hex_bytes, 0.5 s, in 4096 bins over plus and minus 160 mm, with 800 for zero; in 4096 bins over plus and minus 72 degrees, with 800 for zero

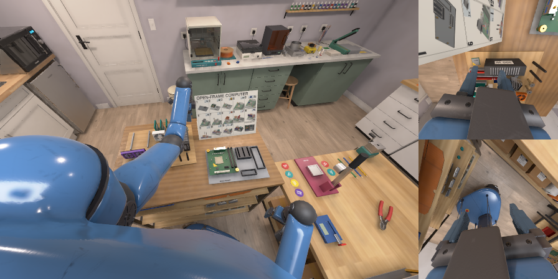R 318 749 96, 0 100 0, 82 0 -58, 94. L -123 599 647, 1 100 4, -2 4 -100, 47. Base. Head 20 52. Camera 1639, 0 79 61, 100 0 0

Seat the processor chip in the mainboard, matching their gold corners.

8008008008008008000005425547117C57ED62B809800800800800800
